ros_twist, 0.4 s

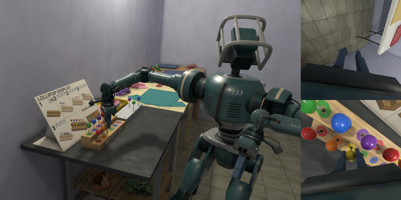R 369 -522 85, 0 0 -100, -35 -94 0, 25. L 410 217 182, 57 0 -82, 82 1 57, 28. Base. Camera 1122 424 659, -72 -62 -33, -67 74 7

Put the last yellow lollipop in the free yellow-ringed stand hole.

right_twist: {linear: {x: 0.000, y: 0.000, z: -0.010}, angular: {x: 0.00, y: 0.00, z: 0.00}}
right_gripper: {position: 0.020}
left_twist: {linear: {x: 0.000, y: 0.000, z: 0.000}, angular: {x: 0.00, y: 0.00, z: 0.00}}
left_gripper: {position: 0.028}
cmd_vel: {linear: {x: 0.000, y: 0.000}, angular: {z: 0.000}}
